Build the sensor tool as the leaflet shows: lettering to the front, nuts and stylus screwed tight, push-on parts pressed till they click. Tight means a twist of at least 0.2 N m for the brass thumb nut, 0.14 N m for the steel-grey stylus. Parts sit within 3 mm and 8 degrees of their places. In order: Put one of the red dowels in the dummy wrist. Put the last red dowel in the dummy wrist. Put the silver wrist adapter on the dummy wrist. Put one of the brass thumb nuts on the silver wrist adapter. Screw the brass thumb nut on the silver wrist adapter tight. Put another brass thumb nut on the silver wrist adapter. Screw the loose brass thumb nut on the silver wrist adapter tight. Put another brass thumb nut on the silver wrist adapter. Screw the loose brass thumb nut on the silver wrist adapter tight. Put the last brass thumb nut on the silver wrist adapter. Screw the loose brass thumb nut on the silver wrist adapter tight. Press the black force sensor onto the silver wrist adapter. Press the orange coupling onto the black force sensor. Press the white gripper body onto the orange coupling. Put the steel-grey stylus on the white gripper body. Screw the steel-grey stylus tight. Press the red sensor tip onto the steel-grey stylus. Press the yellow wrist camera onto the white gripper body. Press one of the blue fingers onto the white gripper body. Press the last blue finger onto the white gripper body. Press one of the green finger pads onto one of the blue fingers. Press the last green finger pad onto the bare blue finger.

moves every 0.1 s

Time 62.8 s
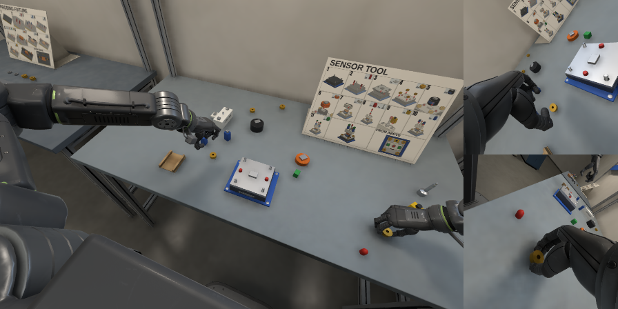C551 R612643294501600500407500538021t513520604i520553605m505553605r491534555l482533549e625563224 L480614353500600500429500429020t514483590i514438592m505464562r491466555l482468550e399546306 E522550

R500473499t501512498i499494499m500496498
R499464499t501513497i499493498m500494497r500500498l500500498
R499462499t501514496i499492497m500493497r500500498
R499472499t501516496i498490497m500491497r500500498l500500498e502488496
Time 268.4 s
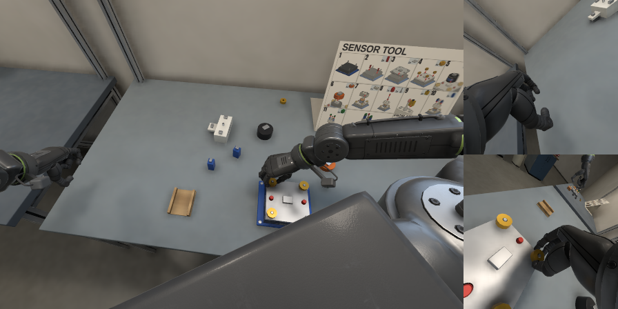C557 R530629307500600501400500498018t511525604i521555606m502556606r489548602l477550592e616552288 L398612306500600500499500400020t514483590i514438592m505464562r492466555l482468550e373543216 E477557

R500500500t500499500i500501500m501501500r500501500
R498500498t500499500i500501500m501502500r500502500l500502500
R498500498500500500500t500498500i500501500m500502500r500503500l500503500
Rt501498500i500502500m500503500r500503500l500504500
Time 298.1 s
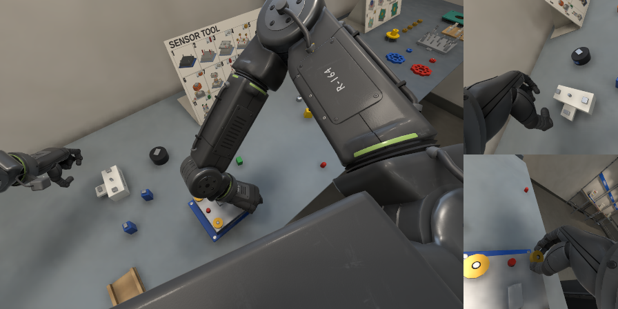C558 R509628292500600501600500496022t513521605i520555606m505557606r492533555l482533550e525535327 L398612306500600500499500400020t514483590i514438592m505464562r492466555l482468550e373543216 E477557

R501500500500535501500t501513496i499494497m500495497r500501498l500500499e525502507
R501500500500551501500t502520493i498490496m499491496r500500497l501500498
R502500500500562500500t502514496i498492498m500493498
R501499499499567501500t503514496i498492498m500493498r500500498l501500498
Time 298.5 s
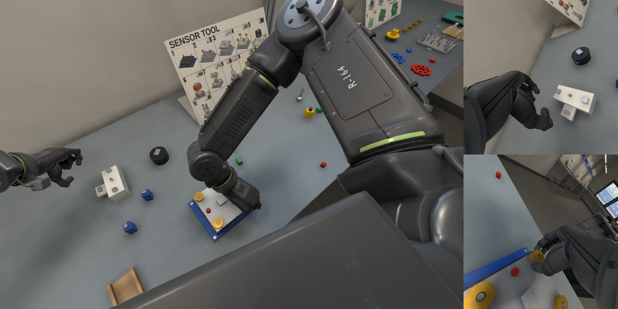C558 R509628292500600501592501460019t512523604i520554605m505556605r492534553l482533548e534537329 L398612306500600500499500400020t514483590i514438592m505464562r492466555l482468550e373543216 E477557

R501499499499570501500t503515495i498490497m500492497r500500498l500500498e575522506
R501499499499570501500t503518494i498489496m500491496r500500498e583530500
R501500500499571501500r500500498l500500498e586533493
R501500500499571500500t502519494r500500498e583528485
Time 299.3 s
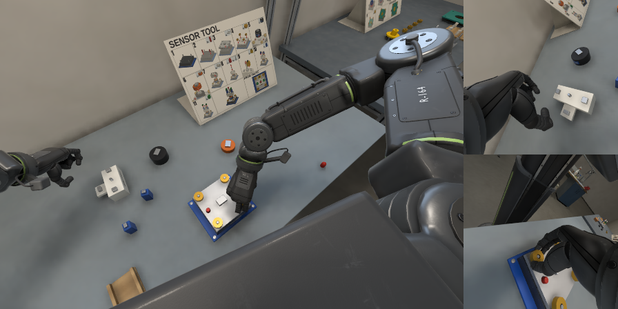C558 R509628293501600501456501410019t513524604i520555605m506556605r492534549l482534544e581550323 L398612306500600500499500400020t514483590i514438592m505464562r492466555l482468550e373543216 E477557

R500499500500557502500e548515469
R500499500500549502500
R500499500500541501500
R500499500500528501500t502517494i498487496m499490497r499501499l500500499
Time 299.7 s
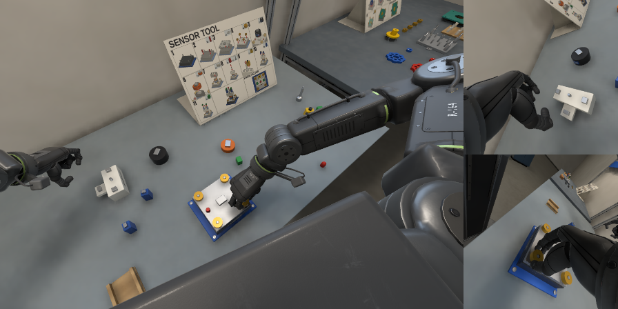C557 R509628293500600500414500449019t513524604i520556605m506556605r492534548l482535544e594554315 L398611306500600500499500400020t514483590i514438592m505464562r491466555l482468550e373543216 E477557

R500499500500515501500
hold
hold
hold
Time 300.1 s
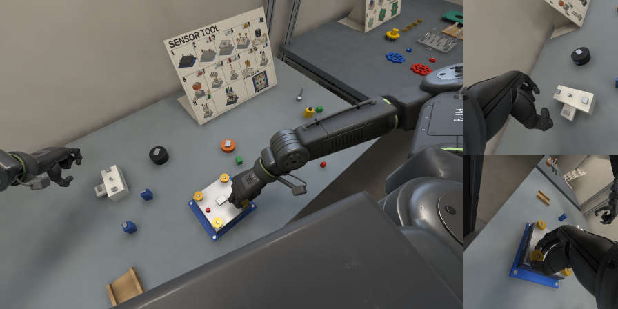C557 R509628293500600500408499461019t514524604i520556605m505556605r491535547l482535543e597555312 L398611306500600500499500400020t514483590i514438592m505464562r491466555l482468550e373543216 E477557

hold
Rt500513496i499490497m500493497r500501500
Rt500505499i500497499m500498499
R500500500501498500500t500499500i500501500m500501500r500499500
R500500500501495500500t500499500i499502500m500501500r500499500
R500500499501483500500t500498500i499502500m500502500
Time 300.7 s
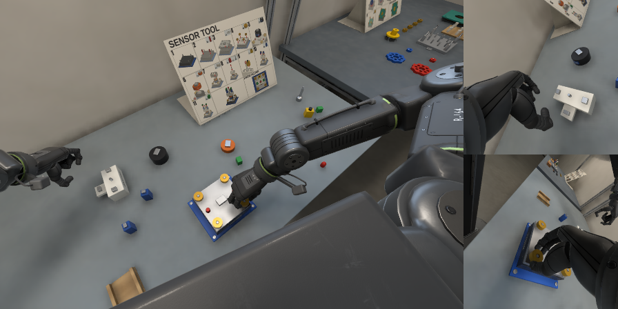C558 R509628293499600500409499459023t514522604i520558606m505557605r491535547l481535543e597555312 L398611306500600500499500400020t514483590i514438592m505464562r491466555l482468550e373542216 E477557

R501500499501469499500t500498500i499502500m500502500
R501500499501453499500t500495500i500505500m500505500r500500501l500500501
R500499499500441499500t499495500r500498502
R499499499499435500500r500499505l500499503
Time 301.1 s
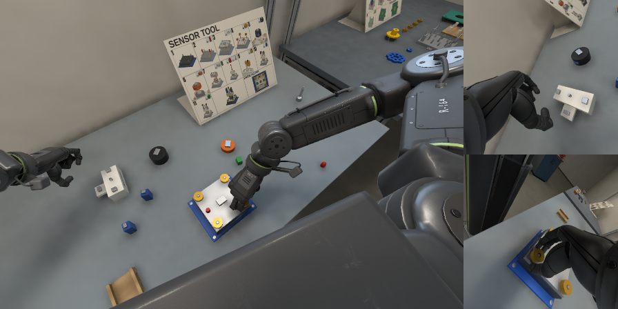C558 R509628293500600502432501427031t514518604i520562606m505561605r491534548l481535543e589553318 L398612306500600500499500400020t514483590i514438592m505464562r492466555l482468550e373542216 E477557

R499498499499432500500l501498505e443498530
R499498498499431500500i500499500r500500503
R500498498499430500500r500500502l500500502
R500499498500430499500r500500502l500500501e430491521
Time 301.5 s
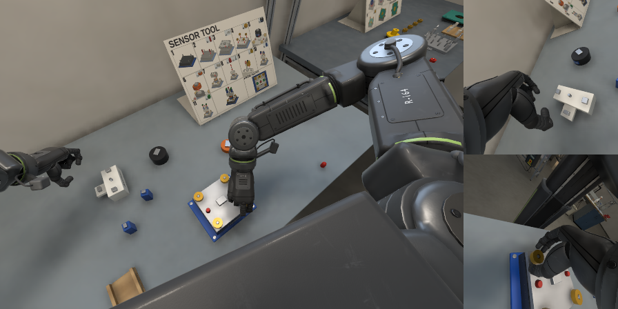C558 R509628292499600500509500400033t513517604i520562606m505563605r491533553l482533548e572553327 L398612306500600500499500400020t514483590i514438592m505464562r492466555l482468550e373542215 E477557

R500499499500431499500l500500501e423480517
R500499500501431499500r500500502l501499502e415464511
R500499500501431499500l500500501e413457503
R501500500501431499500l500500501e413456494
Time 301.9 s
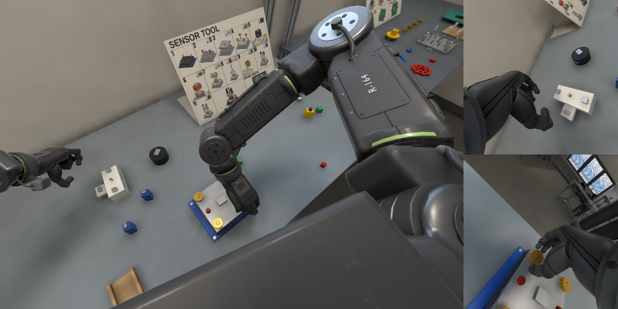C558 R509628292498600500574501433033t513517604i520562606m505563605r491533555l482533549e548545331 L398612305500600500499500400020t514483590i514438592m505464562r491466555l482468550e373542215 E477557

R502499500501432499500r500500501l500500501e421462487
R502499501501440499500
R502499500501451499500
R502500500501468499500
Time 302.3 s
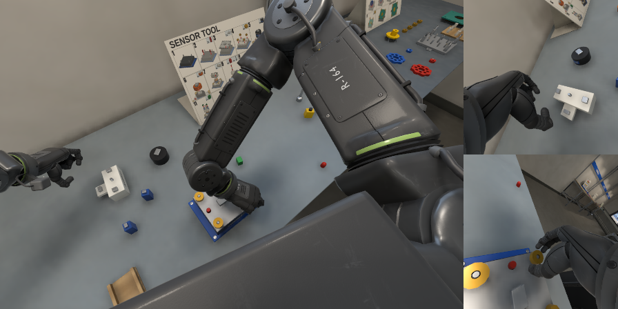C558 R509628292499600500599501489033t513517604i520562606m505563605r492533556l482533550e528535328 L398612306500600500499500400020t514483590i514438592m505464562r492466555l482468550e374543216 E477557

hold
hold
hold
hold
R501499500500503500500t500502500i500496500m501497500e501497500
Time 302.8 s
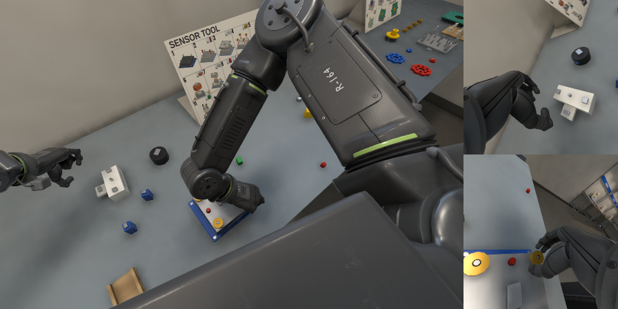C558 R509628292500600500600500499033t513517604i520562606m505563605r492533556l482533550e524535327 L398612306500600500499500400020t514483590i514438592m505464562r491466555l482468550e373543216 E477557

R500500500500506500500t500505500i500494500m501495500
R500500500500507500500i500494500
Ri500494500m500495500
R501500499500503500500t499504500i500494500m500495500
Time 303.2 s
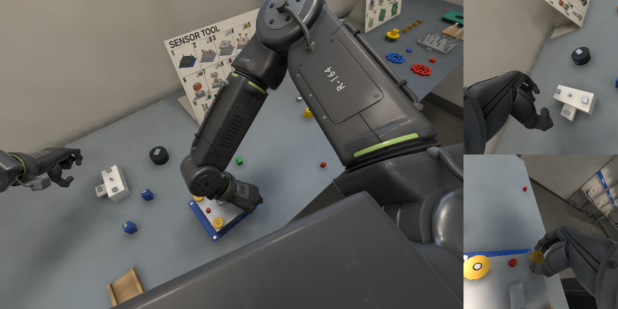C558 R509628293500600500600500493024t513521604i520556606m506558605r492533556l482533550e524534327 L398612306500600500499500400020t514483590i514438592m505464562r492466555l482468550e373543216 E477557

R501500499500505501500i500499499m499500500
R501500499500518501500t500499500i499497499m500499499
R501500499500534501500t501507498i499494498m499495498r500500499l501500499
R501500500500550500500t502514496i498489497m500490497r500500498l501500498e539506510
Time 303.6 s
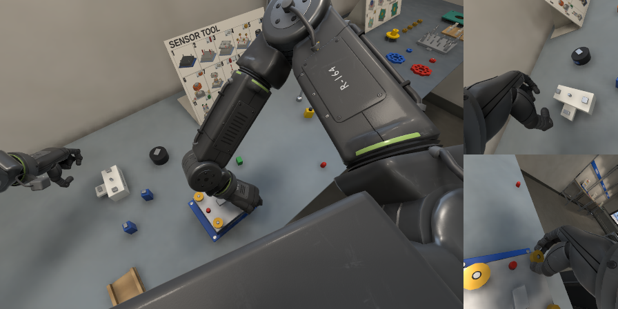C558 R509628292500600500598501478022t513522604i520555606m505557605r492533555l482533550e528535328 L398612306500600500499500400020t514483590i514438592m505464562r492466555l482468550e373543216 E477557

R501500500500561500500t502520493i498486496m499489496r500500497
R501499499500567501500t502519494l501500498
R500499499500569501500r500500498l501500498e574525505
R500499499499570501500r500500498e586533500
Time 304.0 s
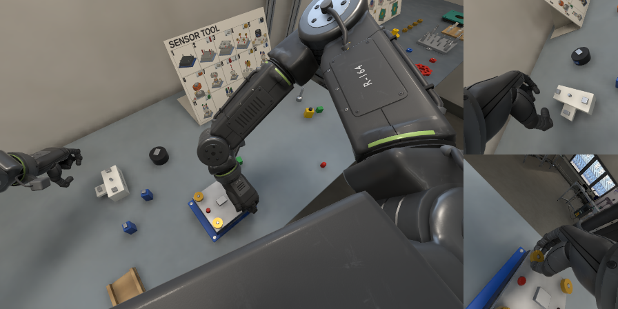C558 R509628292500600501562501422019t513523604i521554606m505556605r492533553l483533548e545538330 L398612305500600500499500400020t514483590i514438592m505464562r492466555l482468550e373543215 E477557

R501500500499570501500r500500498l500500498e586533492 Le500501502
R501500500499570501500r500500498l500500498e582528485
R501500500500570500500e576521478 Le500504501
R500499500500570501500r500500498l500500498e572518472
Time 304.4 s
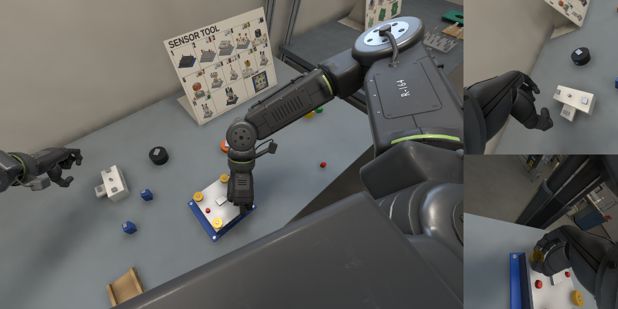C558 R509628292500600501491501400019t513523604i521554606m504555605r492533550l482533545e570548327 L398611306500600500499500400020t514483590i514438592m505464562r492466555l482468550e373543215 E477557

R500499500500568501500
R500499500499562502500e556515468
R500499500499555502500
R500499500499548502500i497486495r500501499l500501499
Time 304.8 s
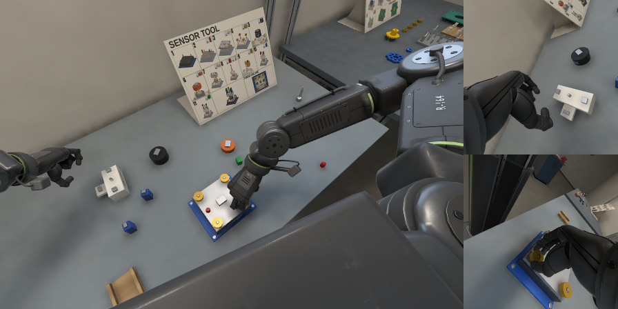C557 R509628293500600500429501430019t513524604i521554606m504555605r492533549l482533544e589552319 L398612306500600500499500400020t514483590i514438592m505464562r492466555l482468550e373543216 E477557

R500499500500540501500
R499499500500528501500
hold
Rm501491497r500501499l500501500
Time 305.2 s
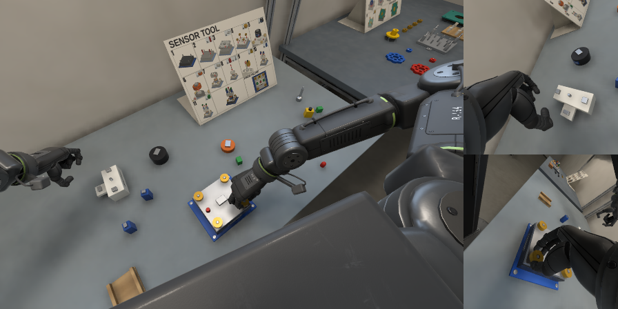C557 R509628293500600500409500458019t513523604i522554606m504555605r492534548l482534543e596554313 L398612306500600500499500400020t514483590i514438592m505464562r492466555l482468550e373543216 E477557

R500499501
hold
hold
Rt501514496i497490497m499493498r500501500
R501500500501498500500t500505499i499496499m500498499
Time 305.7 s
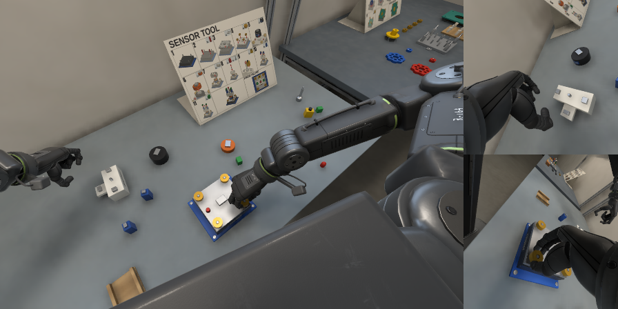C557 R509628293499600500408499461019t513523604i522554606m506555605r492535547l482535543e597554313 L398612306500600500499500400020t514483590i514438592m505464562r492466555l482468550e373543216 E477557

Rt500499500i500501500m500501500r500499500
R500500500501495500500t500499500i500501500r500499500
R500500500501484500500t500498500i500501500m500502500
R501500500501469499500t500498500i500502500m500502500
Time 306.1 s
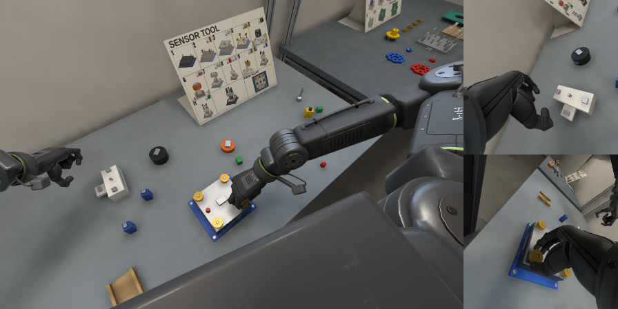C558 R509628293499600500410499457023t513521604i522556606m506557605r492534548l482535543e596554313 L398612306500600500499500400020t514483590i514438592m505464562r492466555l482468550e373543216 E477557

R501500500501453499500t500494500i499506499m500506500r500500501l500499501
R501500499500442499500t499495500i499507499r500498502l500499503
R500499498499435500500i498506499r500499505
R499498498499432500500i499502500m500501500
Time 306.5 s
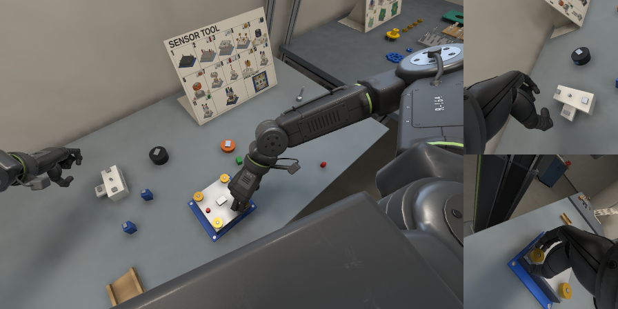C558 R509629293500600501446501416034t513517604i521563605m506563605r492533550l482534546e585552321 L398612306500600500499500400020t514483590i514438592m505464562r492466555l482468550e373543215 E477557

R499498498499431500500i499499500m500499500r500500503l501499504e440501527
R499499498500431500500r500500502
R500499499500431499500r500500502e433493521
R500499499500431499500e424479517 Le500498501
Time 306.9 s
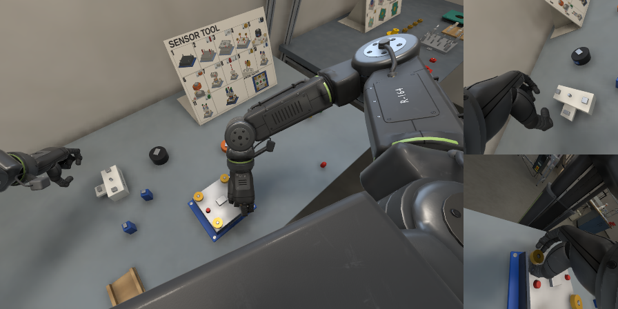C558 R509628292499600501508501400034t513516604i520563605m506562605r492533553l482533549e567552328 L398612306500600500499500400020t514483590i514438592m505464562r491466555l482468550e373543215 E477557

R500499499501431499500l500500501e415466511
R500499500501431499500r500500501e411457503
R501499500501431499500e412454494
R502499501501432498500e419460487
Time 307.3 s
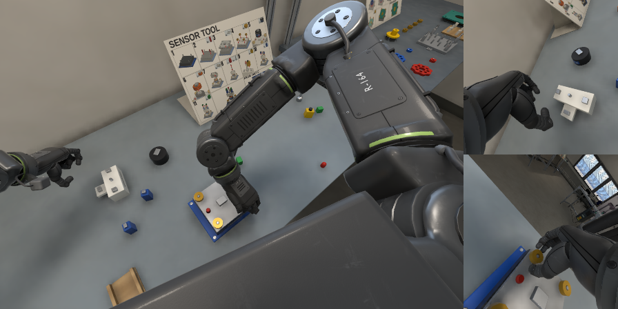C558 R509628292498600500573501432034t513516604i520562605m506562605r492533555l482533550e542541331 L398612305500600500499500400020t514483590i514438592m505464562r491466555l482468550e373543215 E477557

R502499501501440499500
R502499500501451499500e455484487
R502500500501469499500
R502500500501483500500
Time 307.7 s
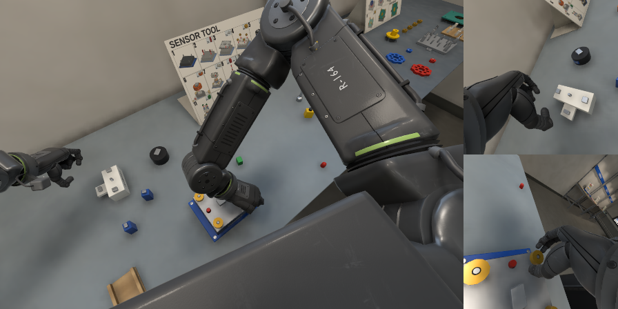C558 R509628293500600500600500492034t513516604i520562605m506562605r492533555l482533550e525534327 L398612306500600500499500400020t514483590i514438592m505464562r492466555l482468550e373543216 E477557

hold
hold
hold
hold
R501500499500501500500t500504500i500495500m500495500
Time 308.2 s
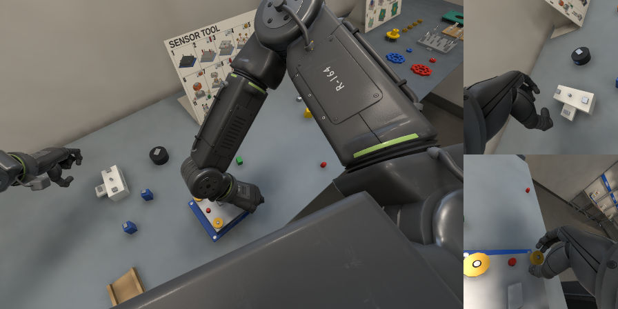C558 R509628293499600500600501498034t513516604i520562605m506562605r492533555l482533550e524534326 L398612306500600500499500400020t514483590i514438592m505464562r492466555l482468550e373543216 E477557

R501500499500502500500
Rt500504500i500495500m500495500
R501500500500502500500t500504500i500495500m500495500
Rt500504500i500495500m500494500
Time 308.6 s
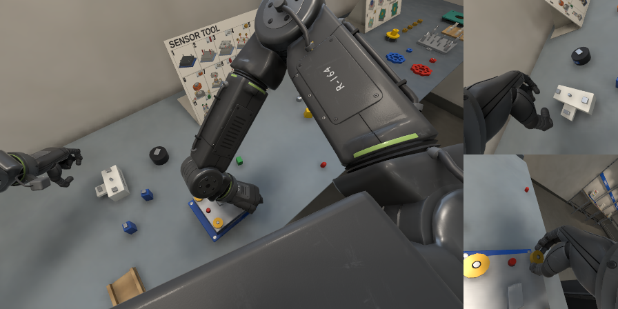C558 R509628292500600500600500496024t513520604i520557605m506557606r492533555l482533550e524534326 L398612306500600500499500400020t514483590i514438592m505464562r491466555l482468550e373543216 E477557

R501500500500504500500t500504500i500495500m500500499
R501500500500518500500t500499500i500498500m500498499
R501500500500535500500t501508498i499496499m499494498r500501500l500500499e524504507
R501500500500551501500t502515496i498493498m499490497r500500498l500500498
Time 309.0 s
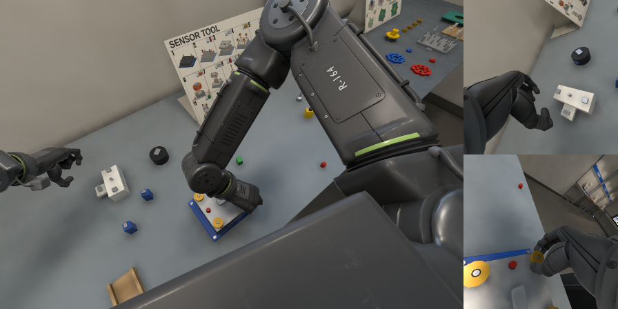C558 R509628293500600500598500481022t512521604i521554606m506557606r492533555l482533550e527535328 L398612306500600500499500400020t514483590i514438592m505464562r492466555l482468550e373543216 E477557

R501500499500562501500l501500498e548505510
R500499499500567501500t502516495i499492497m500490496r500500497l501500498e562513510
R500499499499570501500t502517495i499491497m500490496l501500498e576525507
R500500499499570501500t502519494i498490497m500489496r500500498e585536501
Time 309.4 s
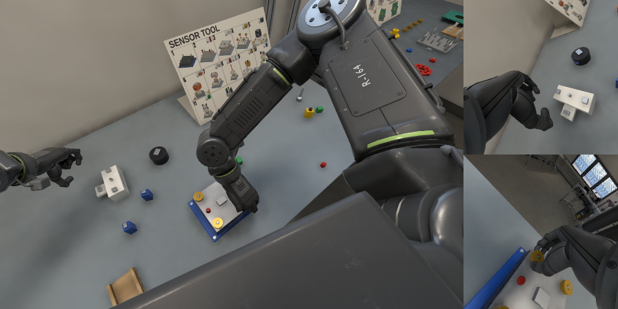C558 R509628292499600501564501423019t513523604i521554605m505556606r492533552l483533547e544538330 L398612305500600500499500400020t514483590i514438592m505464562r492466555l482468550e373543215 E477557

R501500500499571501500i498489496r500500498l500500498e589537493
R501500500500571500500t500516495i498490497r499500498l500500498
R501499500500571500500t500518494i498489496r499500498e578521478
R500500500500570500500r500500498l500500498e573518473
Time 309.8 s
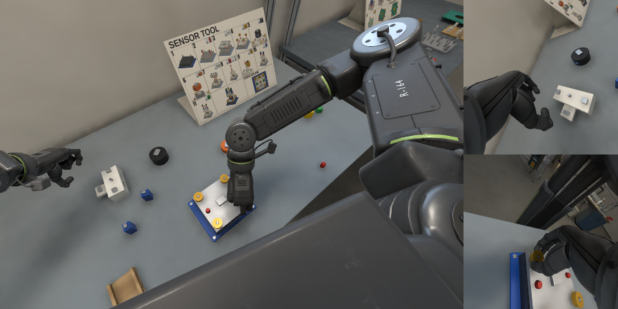C558 R509629292500600501502501400019t513523604i521554605m505556606r492533550l483533546e570548328 L398612305500600500499500400020t514483590i514438592m505464562r491466555l482468550e373543215 E477557

R500499500499569501500r500501498l500501498
R500499500499563502500e559513468
R500499500499557502500
R500499500500549501500
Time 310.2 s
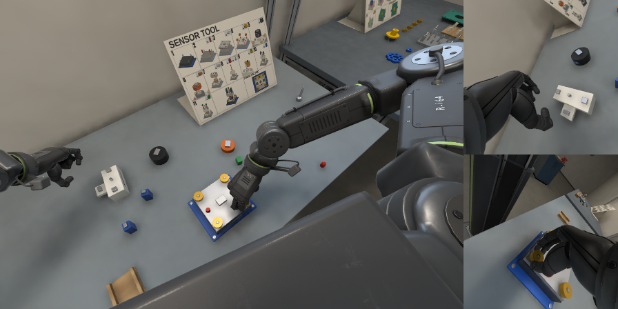C557 R509629293500600500429500429019t513524604i520555605m505556606r492534548l482534543e589552319 L398612306500600500499500400020t514483590i514438592m505464562r492466555l482468550e373543216 E477557

R500499500500541501500
R500499500500527501500r500501499l500501499
R500499501500515501500
hold
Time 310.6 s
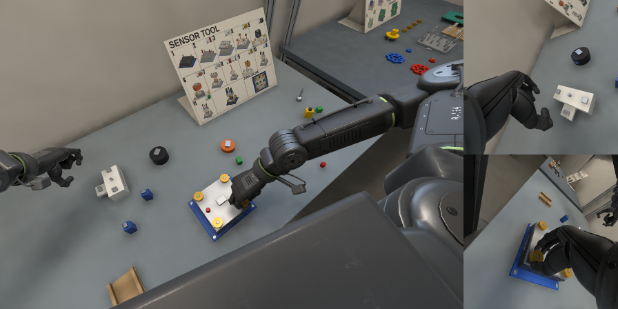C557 R509629293500600500409500459019t513524604i520555605m505556606r492535547l482534543e596554313 L398612306500600500499500400020t514483590i514438592m505464562r491466555l482468550e373543216 E477557

hold
Rr499501499
hold
Rt500513496i498491498m500491497r500501500
Rt500505499i499497499m500497499r501500500
R500500500501498500500t500499500i500501500m500501500
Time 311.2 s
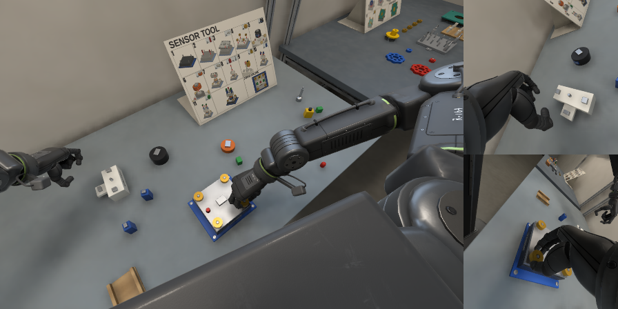C557 R509629293499600499408499461021t514523604i521556606m506556606r492536547l482535542e596555313 L398612306500600500499500400020t514483590i514438592m505464562r492466555l482468550e373543216 E477557

Rt500499500i500501500m500501500r500499500
R500500500501495500500t499498500i500502500m500502500
R501500499501484500500t499498500i500502500m500502500e492498507
R501500499501469500500t499495500i500505500m500506500r500500501l500500501e483499513
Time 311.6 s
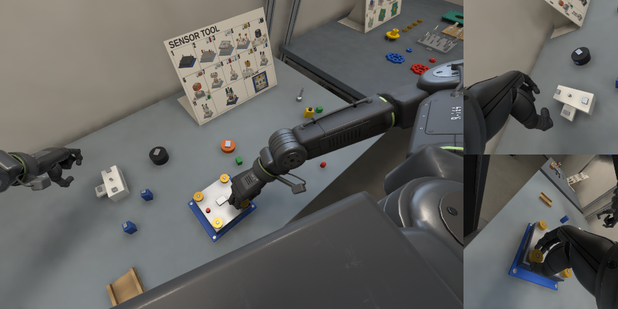C558 R509629293500600500412500453026t513521604i521559606m506559606r492535547l482535542e596554313 L398612306500600500499500400020t514483590i514438592m505464562r492466555l482468550e373543216 E477557

R501500499501453499500i499505499m500504499r500500503l500499503
R500499499500442499500r500501504l500499505
R499499499499435500500i499501500r500499505
R499498498499432500500r500499503l500500502
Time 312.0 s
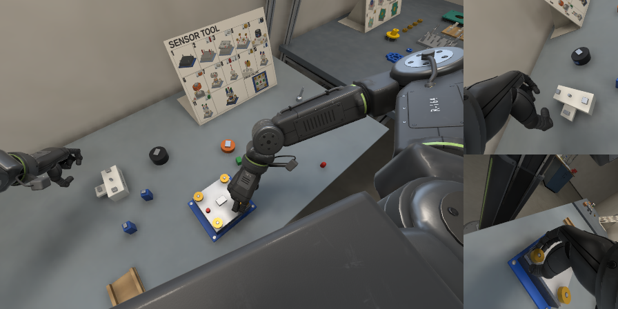C558 R509629293500600501446501416033t512517604i520563605m506562605r492535551l482534547e586554320 L398612306500600500499500400020t514483590i514438592m505464562r492466555l482468550e373543216 E477557

R499498498499431500500r500500502l500500501e441502527
R500499498500431500500r500500502l500500501e436496525
R500499498500431499500e428490522
R500499499500431499500l500500501e421475519
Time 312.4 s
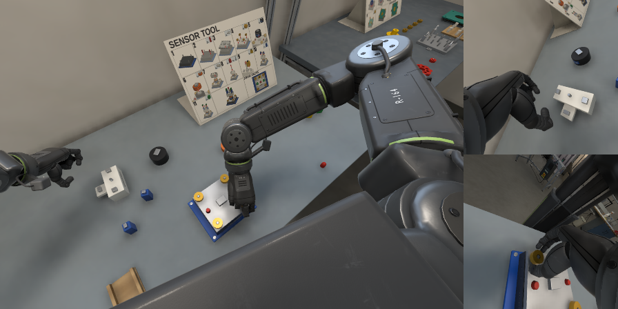C558 R509629292498600500526501403033t512517604i520562605m506562605r492534554l482534548e568553328 L398612305500600500499500400020t514483590i514438592m505464562r492466555l482468550e373543216 E477557

R500499500501431499500r500499502l501499502e415463512
R501499500501431499500e412454504
R501500500502431498500e412456495
R502499501502432498500e419462487
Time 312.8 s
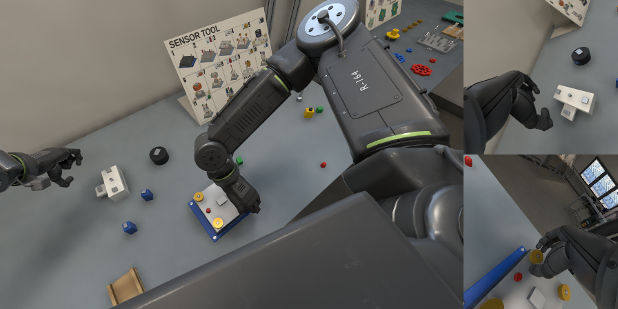C558 R509629292498600500585501447033t512517604i520562605m506562605r492533556l482533550e542542331 L398612305500600500499500400020t514483590i514438592m505464562r491466555l482468550e373543215 E477557

R502499501501440498500e435472485
R502499501501451499500e451477485
R502499500500469499500
R501500500501483500500
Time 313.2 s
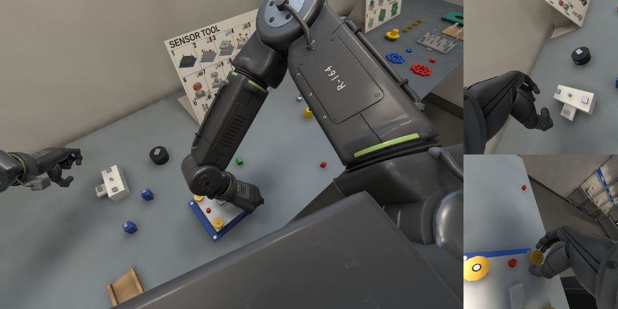C558 R509628293500600500600500494033t512517604i520562605m506562605r492533556l482533550e524534326 L398612306500600500499500400020t514483590i514438592m505464562r492466555l482468550e373543216 E477557

hold
hold
R501499500500500500500
hold
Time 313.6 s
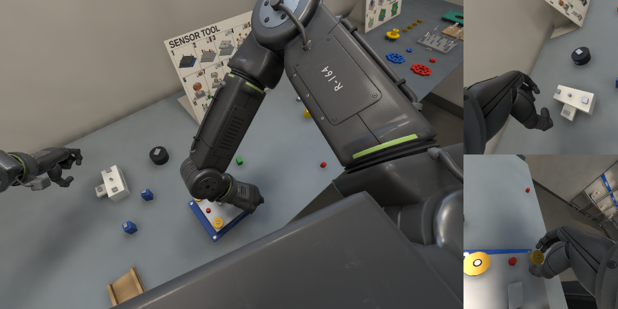C558 R509628292500600500600500498033t512517604i520562605m506562605r492533556l482533550e522533326 L398612306500600500499500400020t514483590i514438592m505464562r491466555l482468550e373543216 E477557

hold
R502500499500501500500t500502500i500497500m500497500
R502500499500502500500t500505500i500495500m500495500
Ri500495500
R501500499500502500500t500504500i500495500m500495500
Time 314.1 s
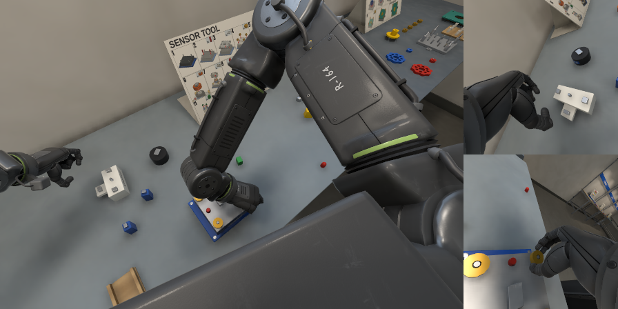C558 R509628292500600500600500496026t513520604i520558605m506558605r492533556l482533550e523533326 L398612306500600500499500400020t514483590i514438592m505464562r491466555l482468550e373543216 E477557

Rt500504500i500494500m500495500
R501500500500504500500m500499500
R501500500500518501500i500498499m500498499e511501503
R501500500500535501500t501510497i499495498m499494497r500501498l500500499
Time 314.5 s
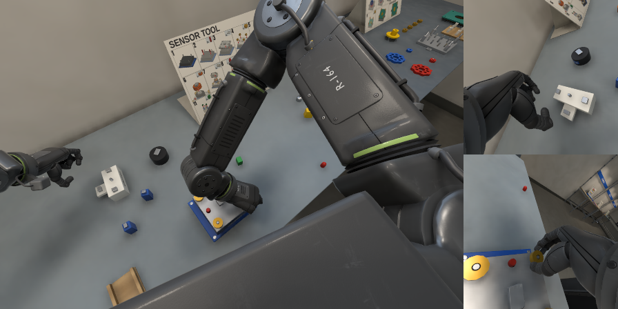C558 R509628292500600500600500491022t512521605i520555606m506557606r492533556l482533550e524533326 L398612306500600500499500400020t514483590i514438592m505464562r492466555l482468550e373543216 E477557

R501500500500551501500t502517495i499492497m499490496r500500497l500500498
R501500499500562501500t502513496i499493498m499492497
R501500499499567501500t502514496i499491498m500491498r500500498l501500498e565520511
R501500499499570500500t503516495i498490497m500491497r500500498l501500498e578529508
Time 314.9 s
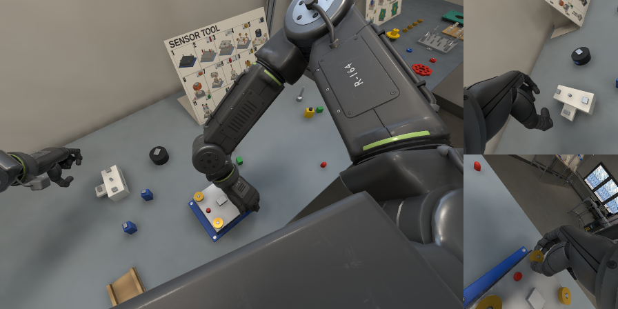C558 R509628292499600501577501436020t512523604i520555605m505556605r492533553l482533548e538536330 L398612305500600500499500400020t514483590i514438592m505464562r491466555l482468550e373543215 E477557

R501500499499570500500t503518495i498489497m500490497r500500498e588541501
R501500500499571500500t502519494m500490496r500500498l500500498e588538493
R501500500500571501500t500513497i498492498m500493498r500500498l500500498
R501500500500571501500t501515495i498491497m500493497r499500498e578522477
